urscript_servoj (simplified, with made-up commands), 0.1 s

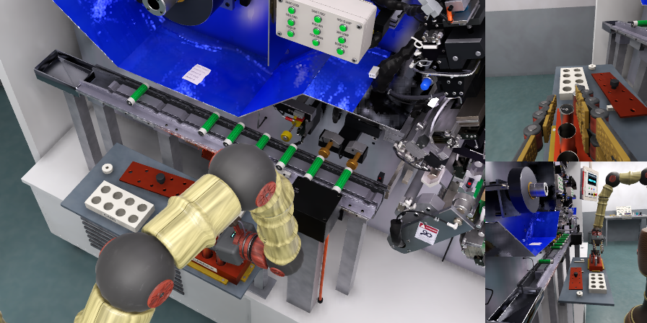R joints -4 37 41 90 74 76 12, 443 293 115, -28 91 -29, 96 29 0, 28. Torso joints 260. Base. Camera -29 -457 1428, 42 47 -78, 73 -68 -2
servoj([-0.0773, 0.6473, 0.7122, 1.5778, 1.3001, 1.3220, 0.2042])
rq_move(200)
set_torso([0.260])
set_base([0.000, 0.000, 0.0000])

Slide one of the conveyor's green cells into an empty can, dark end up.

servoj([-0.0878, 0.5868, 0.6958, 1.6025, 1.2509, 1.2930, 0.2042])
set_base([0.000, 0.000, 0.0002])
